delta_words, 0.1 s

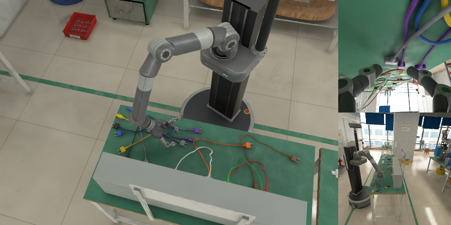R -49 1637 751, 70 71 -12, 21 -5 98, 47, tips 0 -36 175, 30 122 159, 0 34 178, -30 125 157. Base. Camera 2471, -4 87 49, 100 5 0

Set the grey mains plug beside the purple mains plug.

R right 1 tipleft 1 close 1t500501500i500503497m500499500r500500500 B500500500
